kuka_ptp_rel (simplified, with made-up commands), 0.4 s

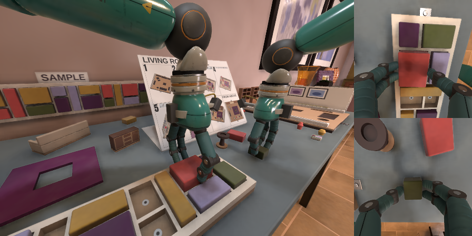R joints 108 73 -112 104 97 -57 111, 474 -295 27, 1 -1 -100, 47 -88 1, 33, tips 0 -25 146, 12 25 146, -12 24 147. L joints 107 26 -88 93 -86 73 -69, 404 -72 49, -5 -4 -100, -92 -39 6, 52, tips 0 35 145, 12 -34 147, -12 -34 146. Torso joints 445. Base. Camera 197 -14 227, 93 -14 -33, -15 -99 0

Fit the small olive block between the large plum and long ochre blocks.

R: PTP_REL {A1 0.04, A2 0.03, A3 -0.01, A4 0.08, A5 -0.04, A6 -0.01, A7 0.07}
R: GRIP(15.8)
R: SET_thumb({thumb_x 0.0, thumb_y 11.9, thumb_z -4.8})
R: SET_index({index_x 0.0, index_y -8.2, index_z -2.8})
R: SET_middle({middle_x 0.0, middle_y -8.0, middle_z -2.8})
L: PTP_REL {A1 0.31, A2 0.20, A3 0.27, A4 0.21, A5 0.30, A6 0.29, A7 0.05}
L: GRIP(55.4)
L: SET_thumb({thumb_x 0.0, thumb_y 18.7, thumb_z 3.3})
L: SET_index({index_x 0.0, index_y -15.6, index_z 2.5})
L: SET_middle({middle_x 0.0, middle_y -15.6, middle_z 2.3})
